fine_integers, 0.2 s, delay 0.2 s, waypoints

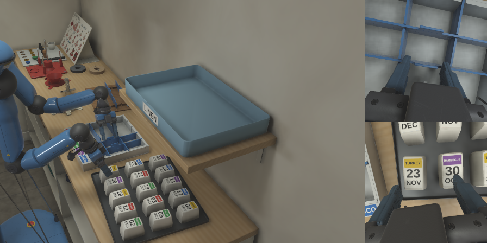R 397 -349 110, 39 0 -92, -1 -100 0, 94. L 522 -82 61, -1 -44 -90, -100 0 0, 55. Base. Camera 21 -1544 1141, 45 71 -54, 86 -51 6
39718,-34940,10977,-30786,93,-6225,9400,52249,-8167,6120,19671,-19710,4459,5492,0,0,0

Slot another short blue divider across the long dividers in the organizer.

39719,-34944,10975,-30786,93,-6224,9400,53809,-4469,10337,20938,-18600,4774,5492,-52,3,-2
